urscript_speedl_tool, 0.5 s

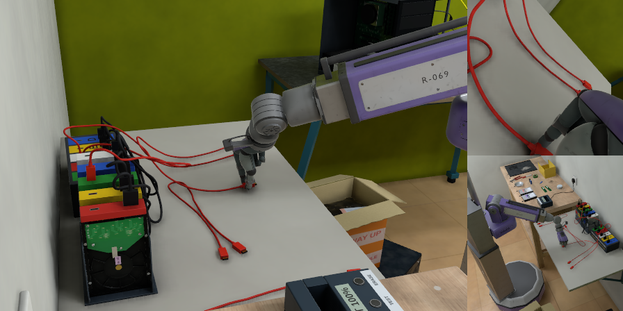R 41 586 1084, 9 100 0, -36 4 93, 0, tips 15 39 122, 16 64 122, 7 33 70, -8 29 64, -17 31 57. Base. Camera 604, 1 43 90, 100 -2 0

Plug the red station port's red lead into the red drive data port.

speedl(in_tool([0.000, 0.000, 0.003, 0.00, 0.00, 0.00]), a=5)
rq_move(255)
set_thumb([-0.002, -0.027, 0.007])
set_index([-0.003, 0.025, 0.004])
set_middle([0.000, 0.000, 0.000])
set_ring([0.001, -0.001, 0.003])
set_little([-0.001, 0.000, -0.001])
set_base([0.000, 0.000, 0.000])
